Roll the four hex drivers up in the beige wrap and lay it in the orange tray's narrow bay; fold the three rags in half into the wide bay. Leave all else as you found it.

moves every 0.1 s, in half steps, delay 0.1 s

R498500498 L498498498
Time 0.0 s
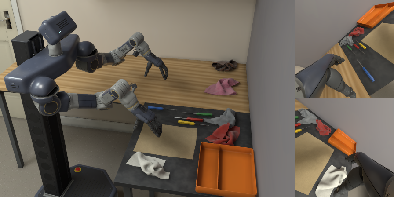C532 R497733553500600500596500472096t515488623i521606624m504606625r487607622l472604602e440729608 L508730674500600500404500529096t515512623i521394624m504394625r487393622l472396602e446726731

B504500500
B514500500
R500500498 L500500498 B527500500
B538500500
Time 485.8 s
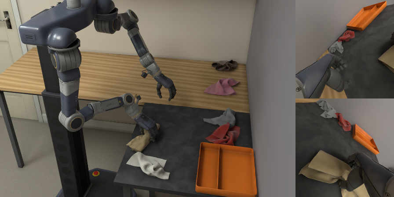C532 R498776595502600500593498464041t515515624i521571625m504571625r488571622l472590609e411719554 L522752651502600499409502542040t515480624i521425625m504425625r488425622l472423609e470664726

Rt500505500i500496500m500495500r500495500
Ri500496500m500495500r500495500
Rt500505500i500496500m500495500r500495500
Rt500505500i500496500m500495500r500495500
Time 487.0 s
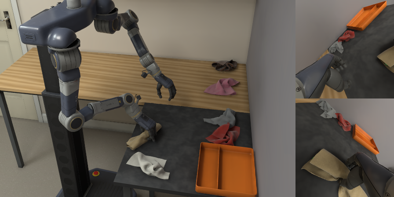C532 R499776595502600500593498464023t515519625i521557626m503557627r488553622l472590609e411719554 L522752651502600499409502542040t515480624i521425625m504425625r488425622l472423609e470664726

Rt501520496i500492497m501495497
Rt502524495i499490497m501494498
Rm500495498
Rr500496498
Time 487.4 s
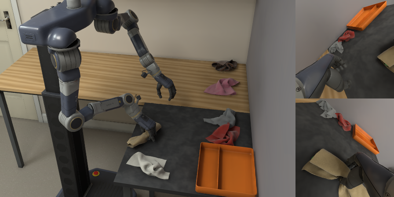C532 R498776595502600500593498464010t517528624i521554625m504553625r487551623l472590609e412719554 L522752651502600499409502542040t515480624i521425625m504425625r488425622l472423609e470664726

Rt500515496i500492498m500496499
R496500500i500492497
Rm500496499r501497499
Rt500513496i499491496m500496498
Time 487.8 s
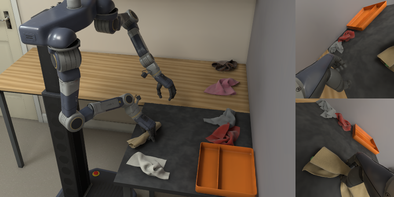C532 R498776595502600500593498464004t517533623i521552625m504551625r487549621l472590609e412719554 L522752651502600499409502542040t515480624i521425625m504425625r488425622l472423609e470664726

Ri499491497
hold
Ri500491497
hold
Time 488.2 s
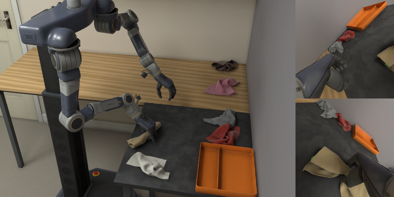C532 R498776595502600500593498464004t517533623i520552625m504551624r488548621l472590609e412719554 L522752651502600499409502542040t515480624i521425625m504425625r488425622l472423609e469664726

Rm501496499
hold
hold
R496500500t500514496i500491496
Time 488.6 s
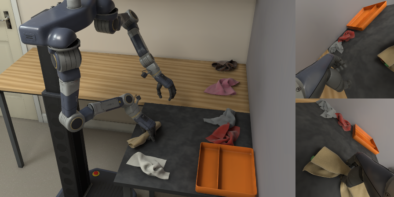C532 R498776595502600500593498464003t517533623i521552625m505551625r488548621l472590609e412719554 L522752651502600499409502542040t515480624i521425625m504425625r488425622l472423609e469664726

Rm500496498
hold
hold
hold
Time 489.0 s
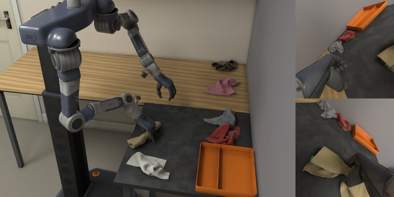C532 R498776595502600500593498464003t517533623i522552625m504551625r488549621l472590609e412719553 L522752651502600499409502542040t515480624i521425625m504425625r488425622l472423609e469664726

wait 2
R496500500i498490497
hold
Rm500495498
Ri499490496
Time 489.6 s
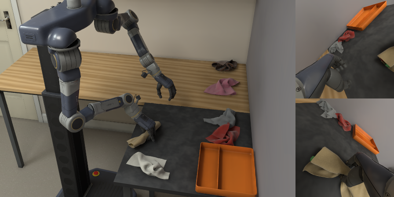C532 R498776596502600500593498464003t517533624i521552626m504550625r488548621l472590609e413718553 L522752651502600499409502542040t515480624i521425625m504425625r488425622l472423609e469664726

R496500498t500515495m500495498
hold
hold
hold
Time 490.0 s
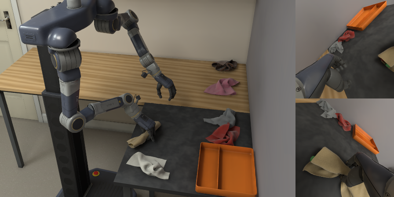C532 R498776595502600500593498464003t517533624i520551626m504550625r488548621l472590609e413718552 L522752651502600499409502542040t515480624i521425625m504425625r488425622l472423609e469664726

Ri500490496
hold
Ri499490496
hold
hold
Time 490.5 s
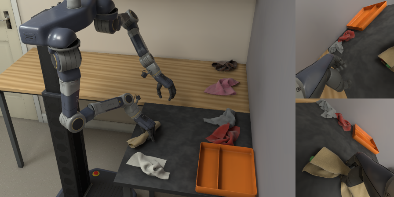C532 R498776595502600500593498464003t517533624i522551626m504550625r488548621l472590609e413718552 L522752651502600499409502542040t515480624i521425625m504425625r488425622l472423609e469664726

hold
R498496498
R498490498
R498486498500498500500
R500486498500496500500
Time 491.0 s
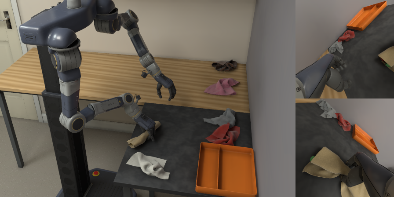C532 R498776595502600500593498464003t517533624i521551626m504550625r488548621l472590609e413718552 L522752651502600499409502542040t515480624i521425625m504425625r488425622l472423609e469664726

R500488498500496500500
R500488498500496500500e498500502
R502488498500496500500e498500502
R504488496500494500500e502500494
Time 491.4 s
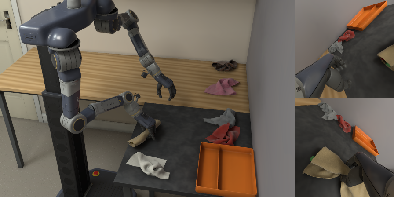C532 R498773595502600499594498467002t516533624i521551626m504549625r488548621l472590609e414718550 L522752651502600499409502542040t515480624i521425625m504425625r488425622l472423609e469664726

R504488496500492500500
R506488494500494500500
R508488495500492500500
R508490495500490500500
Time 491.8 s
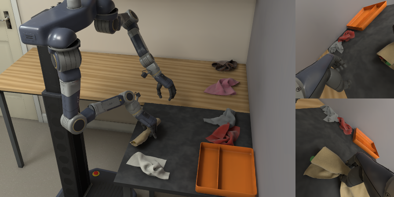C532 R500771595502600499596498471002t517533624i521551626m504549625r488548621l472590609e415718549 L522752651502600499409502542040t515480624i521425625m504425625r488425622l472423609e469664726

R511490493500490498500
R513488493502490498500
R513490493502490500500
R513492493500490500500
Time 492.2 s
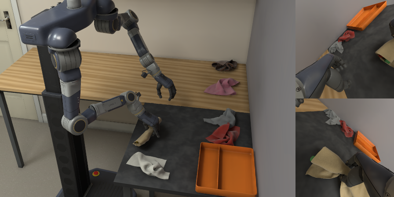C532 R503769594502600500598498479002t517533624i521551626m504549625r488548621l472590609e417718546 L522752651502600499409502542040t515480624i521425625m504425625r488425622l472423609e469664726

R506494496500492500500
hold
hold
hold
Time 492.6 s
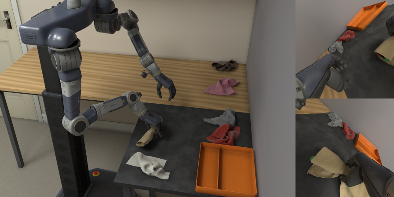C532 R505768593502600500599498484002t517533624i521551626m504549625r488548621l472590609e417718545 L522752651502600499409502542040t515480624i521425625m504425625r488425622l472423609e469664726

hold
hold
hold
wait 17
R498496498
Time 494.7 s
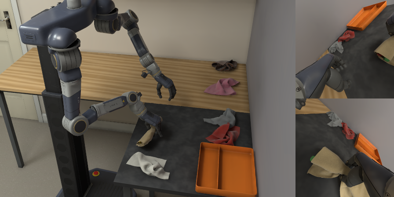C532 R505768593502600500599498484002t517533624i521551626m504549625r488548621l472590609e417718545 L522752651502600499409502542040t515480624i521425625m504425625r488425622l472423609e469664726

hold
Re500512502 Le502500502
Re500520502 Le504502504
Re500526502 L498496498e506502504
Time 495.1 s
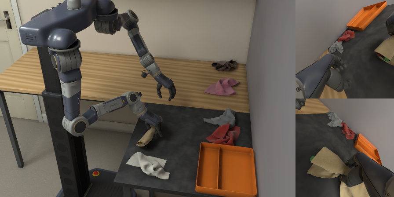C532 R505768593502600500599498484002t517533624i521551626m504549625r488548621l472590609e417719545 L522752651502600499409502542040t515480624i521425625m504425625r488425622l472423609e469664726

R496496498e502528502 Le506500504
Re504532500 Le508500505
Re506534500 Le508500505
Re510536497 Le506500504
